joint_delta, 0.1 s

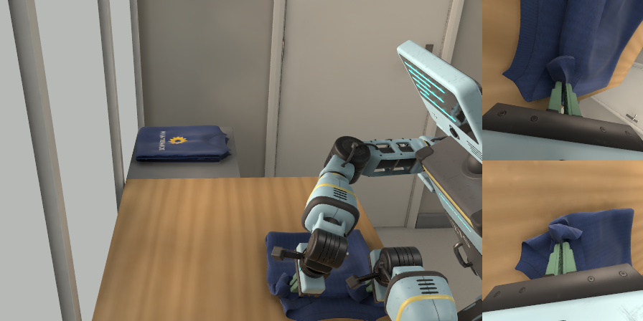R joints 131 -10 -107 67 -92 100 -108, 544 21 48, 17 -46 -87, 0 -88 47, 4. L joints 107 44 -82 135 80 -58 89, 359 28 48, -1 -61 -79, 0 -79 61, 7. Torso joints 321. Base. Camera 776 979 874, -8 -89 -45, -100 8 3

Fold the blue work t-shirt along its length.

R496498498501501501504498 L495502498499496504496501 B500500500
